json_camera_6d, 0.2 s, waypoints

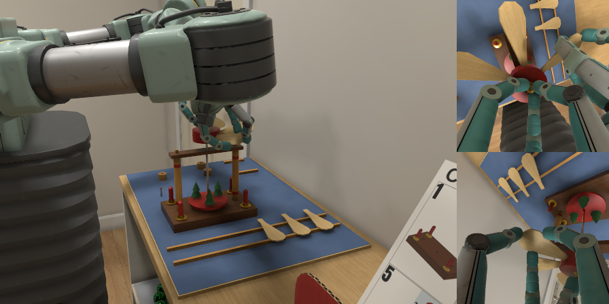R 16 -31 798, 44 71 55, -74 -7 67, 33, tips 0 -24 146, 21 12 146, -22 12 146. L -48 -69 852, 18 98 9, 59 -3 -80, 7, tips 0 8 145, 12 -7 146, -12 -5 145. Base. Camera 447, 0 -95 -32
{"right": {"position": [0.016, -0.031, 0.798], "rotation": [-0.515, 0.701, -0.494, -0.739, -0.070, 0.671], "gripper": 0.033, "thumb": [0.000, -0.024, 0.146], "index": [0.021, 0.012, 0.146], "middle": [-0.022, 0.012, 0.146]}, "left": {"position": [-0.048, -0.069, 0.852], "rotation": [0.784, -0.204, 0.586, 0.592, -0.034, -0.805], "gripper": 0.007, "thumb": [0.000, 0.008, 0.145], "index": [0.012, -0.007, 0.146], "middle": [-0.012, -0.005, 0.145]}, "base": [0.000, 0.000, 0.000]}

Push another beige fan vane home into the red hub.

{"right": {"position": [0.029, -0.036, 0.813], "rotation": [-0.348, 0.735, -0.582, -0.868, -0.019, 0.495], "gripper": 0.019, "thumb": [0.000, -0.018, 0.144], "index": [0.010, 0.008, 0.142], "middle": [-0.012, 0.008, 0.142]}, "left": {"position": [-0.048, -0.067, 0.852], "rotation": [0.785, -0.203, 0.585, 0.592, -0.034, -0.805], "gripper": 0.000, "thumb": [-0.001, 0.007, 0.144], "index": [0.007, -0.003, 0.144], "middle": [-0.006, -0.005, 0.143]}, "base": [0.000, 0.000, 0.000]}
